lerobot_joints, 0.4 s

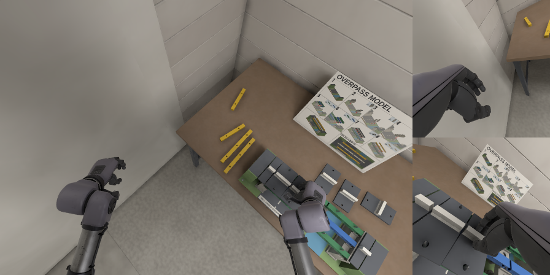R joints -32 11 114 -24 -57 61, 288 -383 133, 4 0 -100, 72 -70 3, 18, tips 15 29 125, 22 62 125, 5 62 125, -12 42 57, -28 40 51. L joints -25 21 128 11 -65 14, 350 331 208, -1 0 -100, -100 0 1, 32, tips 15 -23 124, 23 -70 125, 5 -70 125, -11 -40 66, -27 -37 59. Torso joints 698. Base. Head 0 69. Camera 216 0 935, 36 0 -93, 0 -100 0
{"right_j1.pos": -32.0, "right_j2.pos": 10.6, "right_j3.pos": 113.7, "right_j4.pos": -23.6, "right_j5.pos": -57.3, "right_j6.pos": 60.9, "right_grip.pos": 19, "right_thumb_x.pos": 15.2, "right_thumb_y.pos": 28.7, "right_thumb_z.pos": 124.7, "right_index_x.pos": 21.8, "right_index_y.pos": 62.4, "right_index_z.pos": 125.5, "right_middle_x.pos": 5.0, "right_middle_y.pos": 62.0, "right_middle_z.pos": 125.4, "right_ring_x.pos": -11.7, "right_ring_y.pos": 42.4, "right_ring_z.pos": 56.7, "right_little_x.pos": -27.8, "right_little_y.pos": 40.4, "right_little_z.pos": 51.1, "left_j1.pos": -24.9, "left_j2.pos": 20.5, "left_j3.pos": 127.7, "left_j4.pos": 10.9, "left_j5.pos": -65.0, "left_j6.pos": 13.5, "left_grip.pos": 33, "left_thumb_x.pos": 15.2, "left_thumb_y.pos": -23.1, "left_thumb_z.pos": 123.9, "left_index_x.pos": 22.6, "left_index_y.pos": -70.3, "left_index_z.pos": 125.0, "left_middle_x.pos": 5.0, "left_middle_y.pos": -70.0, "left_middle_z.pos": 124.8, "left_ring_x.pos": -11.3, "left_ring_y.pos": -39.8, "left_ring_z.pos": 65.5, "left_little_x.pos": -27.0, "left_little_y.pos": -37.4, "left_little_z.pos": 59.3, "t1.pos": 697.7, "forward.pos": 0.0, "left.pos": 0.0, "turn_left.pos": 0.0, "pan.pos": -0.1, "tilt.pos": 68.8}

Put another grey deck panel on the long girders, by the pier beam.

{"right_j1.pos": -32.5, "right_j2.pos": 20.1, "right_j3.pos": 118.8, "right_j4.pos": -16.4, "right_j5.pos": -62.7, "right_j6.pos": 63.4, "right_grip.pos": 32, "right_thumb_x.pos": 15.3, "right_thumb_y.pos": 24.3, "right_thumb_z.pos": 124.2, "right_index_x.pos": 22.5, "right_index_y.pos": 70.1, "right_index_z.pos": 124.7, "right_middle_x.pos": 5.0, "right_middle_y.pos": 69.7, "right_middle_z.pos": 124.6, "right_ring_x.pos": -11.6, "right_ring_y.pos": 40.3, "right_ring_z.pos": 65.1, "right_little_x.pos": -27.3, "right_little_y.pos": 37.4, "right_little_z.pos": 59.0, "left_j1.pos": -24.8, "left_j2.pos": 20.4, "left_j3.pos": 127.7, "left_j4.pos": 10.9, "left_j5.pos": -65.0, "left_j6.pos": 13.5, "left_grip.pos": 34, "left_thumb_x.pos": 15.1, "left_thumb_y.pos": -22.4, "left_thumb_z.pos": 123.9, "left_index_x.pos": 22.6, "left_index_y.pos": -70.4, "left_index_z.pos": 124.9, "left_middle_x.pos": 5.0, "left_middle_y.pos": -70.0, "left_middle_z.pos": 124.8, "left_ring_x.pos": -11.5, "left_ring_y.pos": -39.8, "left_ring_z.pos": 65.6, "left_little_x.pos": -27.4, "left_little_y.pos": -38.0, "left_little_z.pos": 59.5, "t1.pos": 697.7, "forward.pos": 0.0, "left.pos": 0.0, "turn_left.pos": 0.0, "pan.pos": -0.2, "tilt.pos": 68.8}
